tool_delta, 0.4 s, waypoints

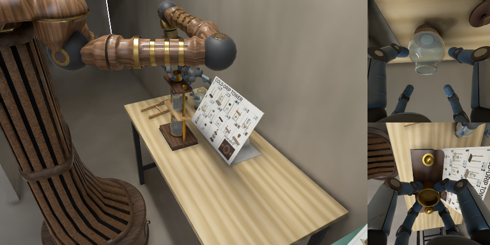R -32 543 1168, 11 99 5, 92 -9 -38, 43, tips 0 -32 178, 31 0 178, 0 31 178, -32 0 178. L 109 786 1470, 51 84 19, -80 38 46, 123, tips 0 71 179, 72 0 179, 0 -72 179, -72 0 179. Base. Camera 1642, 0 58 82, 100 0 0

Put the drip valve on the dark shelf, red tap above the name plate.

R501501503508492500485t500512495i478501489m500480490r520501490 L500500500500500500501t500501500i500500500m500499500r500500500 B500500500
